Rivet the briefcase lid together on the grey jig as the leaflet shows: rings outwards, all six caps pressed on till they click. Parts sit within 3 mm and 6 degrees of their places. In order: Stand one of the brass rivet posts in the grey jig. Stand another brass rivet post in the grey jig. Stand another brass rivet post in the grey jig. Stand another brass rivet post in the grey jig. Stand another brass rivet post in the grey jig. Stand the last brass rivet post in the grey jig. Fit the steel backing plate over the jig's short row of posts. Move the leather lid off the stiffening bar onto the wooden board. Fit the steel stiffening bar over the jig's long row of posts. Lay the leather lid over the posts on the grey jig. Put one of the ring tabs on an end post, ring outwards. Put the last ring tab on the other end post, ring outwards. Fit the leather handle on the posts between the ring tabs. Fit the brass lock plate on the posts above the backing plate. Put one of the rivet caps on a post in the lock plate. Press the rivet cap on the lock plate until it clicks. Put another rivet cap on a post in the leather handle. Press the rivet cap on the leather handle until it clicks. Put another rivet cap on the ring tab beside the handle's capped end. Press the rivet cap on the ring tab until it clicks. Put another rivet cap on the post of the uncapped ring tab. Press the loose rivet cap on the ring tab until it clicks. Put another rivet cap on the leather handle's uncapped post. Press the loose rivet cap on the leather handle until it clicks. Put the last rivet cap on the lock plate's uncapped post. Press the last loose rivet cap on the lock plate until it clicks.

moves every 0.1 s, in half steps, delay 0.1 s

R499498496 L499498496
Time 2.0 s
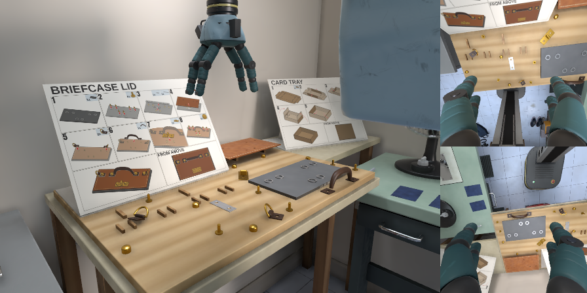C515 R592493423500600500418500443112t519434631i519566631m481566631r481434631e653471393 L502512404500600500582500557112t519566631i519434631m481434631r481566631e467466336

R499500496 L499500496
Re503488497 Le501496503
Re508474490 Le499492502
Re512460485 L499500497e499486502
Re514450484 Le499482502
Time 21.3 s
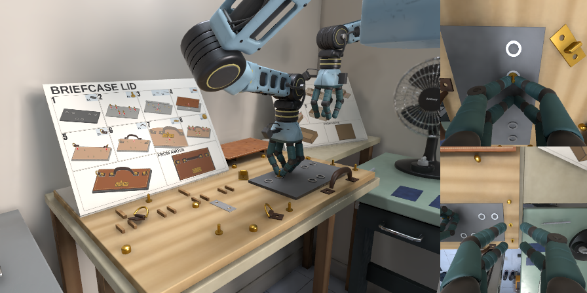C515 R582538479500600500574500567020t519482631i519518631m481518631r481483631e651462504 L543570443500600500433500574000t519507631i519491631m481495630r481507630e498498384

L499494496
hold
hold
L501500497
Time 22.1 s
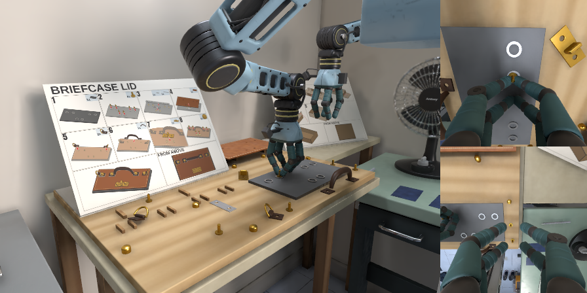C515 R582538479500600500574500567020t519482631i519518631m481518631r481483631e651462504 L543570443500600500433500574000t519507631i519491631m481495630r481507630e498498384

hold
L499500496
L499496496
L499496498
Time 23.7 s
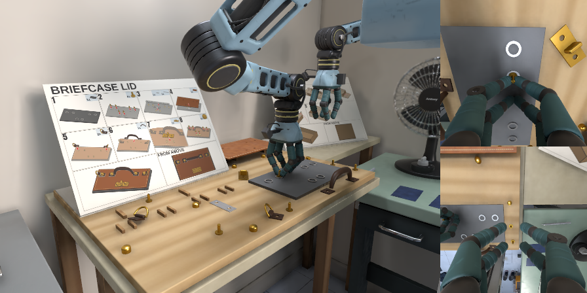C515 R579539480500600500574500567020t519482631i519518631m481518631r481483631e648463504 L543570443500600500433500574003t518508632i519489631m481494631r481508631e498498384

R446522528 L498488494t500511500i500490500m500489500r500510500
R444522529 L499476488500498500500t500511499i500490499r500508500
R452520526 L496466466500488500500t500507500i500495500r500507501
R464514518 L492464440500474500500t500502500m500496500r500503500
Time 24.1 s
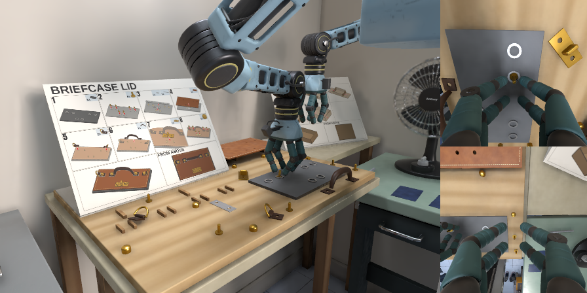C515 R571543485501600500574500567020t519482631i519518631m481518631r481483631e642465505 L543568442500600500432500574021t519518631i519481631m481485631r481516631e497498383

L485476401500456500500i500501500
R491500501 L480494370500442500500t500499500r500501500
L477506351500432500500
L477510348499428498500
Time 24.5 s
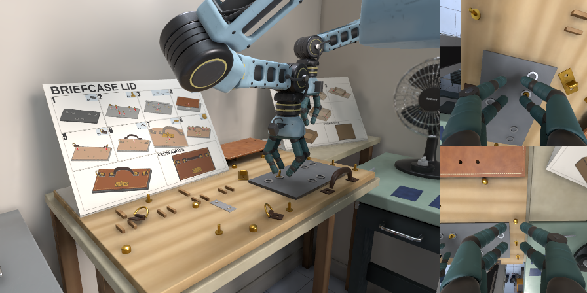C515 R568544487500600500574500567020t519482631i519518631m481518631r481483631e638466505 L540564425500600501415499553021t519518631i519481631m481483631r481518631e492497370

L480512366497428499500
L485512391497430499500e494474400
L490514429497440499500
L496516459497454499500
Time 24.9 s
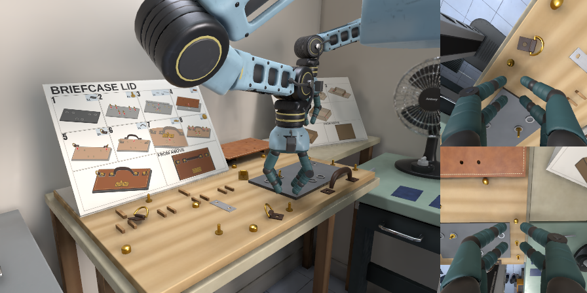C515 R567544487500600500574500567020t519482631i519518631m481518631r481483631e638466505 L537566402500600501400500509021t519518631i519481631m481483631r481518631e489493345

L497512482498472501500
R502500499
hold
hold
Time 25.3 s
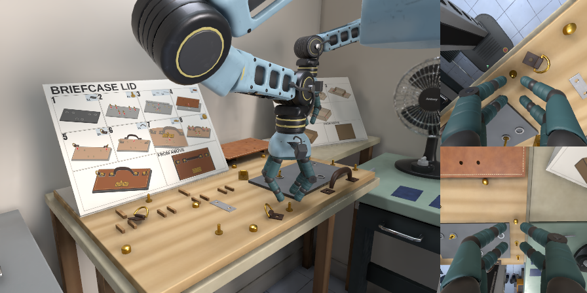C515 R567544487500600500574500567020t519482631i519518631m481518631r481483631e638466505 L536568400500600500400500497021t519518631i519481631m481483631r481518631e490493343

hold
L503512498t500494500i500505500m500504500r500495500
L505522497
L504524495t500494500i500505500m500504500
L503518498t500494500i500505500m500504500r500495500
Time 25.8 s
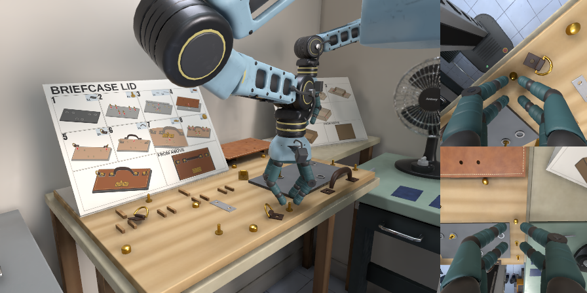C515 R567544487500600500574500567020t519482631i519518631m481518631r481483631e638466505 L536571400500600500400500497011t518513631i519486631m481486631r481514631e491494343

Lt500494500i500505500m500504500r500495500
L500504500t500494500i500505500m500504500r500495500
Lt500497500i500505500m500504500r500495500
Lt500500499i500500499m500504500r500495500
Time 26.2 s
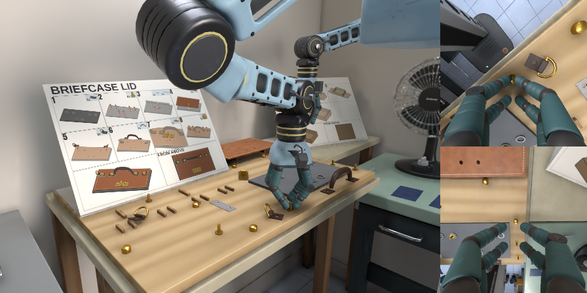C515 R567544487500600500574500567020t519482631i519518631m481518631r481483631e638466505 L536572400500600500400500497003t518508632i519489632m481490631r481509631e491494343

Li500500499m500504500r500496500
Lm500504500
L502492499t500497499i500505499m500502499r500497499
L504484502t500493498i500510497m500507497r500493496
L516476520t500492497i500512496m500509495r500490495
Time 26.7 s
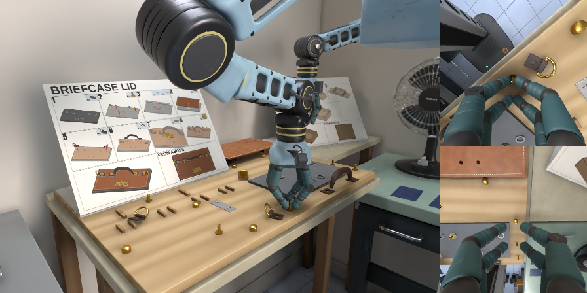C515 R567544487500600500574500567020t519482631i519518631m481518631r481483631e638466505 L536572400500600500400500497004t518508631i519488631m481492631r481506632e491494343

L532474543500504500500
L556478573500508500500
L573482598500512500500e533552614
L585486616502514499500e547552635
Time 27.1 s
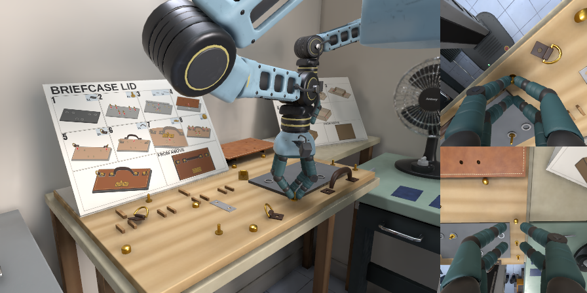C515 R567544487500600500574500567020t519482631i519518631m481518631r481483631e638466505 L542568408500600500400500500001t518507631i519490631m481493630r481505631e494501355

L590486623502514499500e559542641
L592486621502514499500
L588486617502514499500
L576498598502512499500
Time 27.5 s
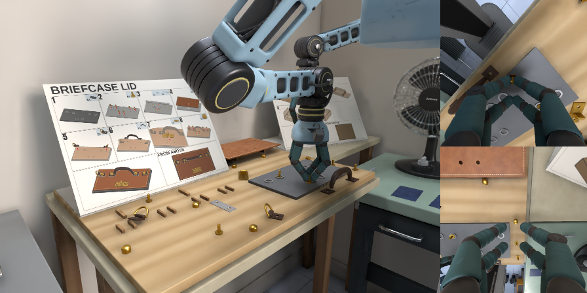C515 R567544487500600500574500567020t519482631i519518631m481518631r481483631e638466505 L556566427500600499400500507001t518507631i519490631m481493630r481505631e502506373

L558510577503510501500
L537518547503506501500
L520518525
hold
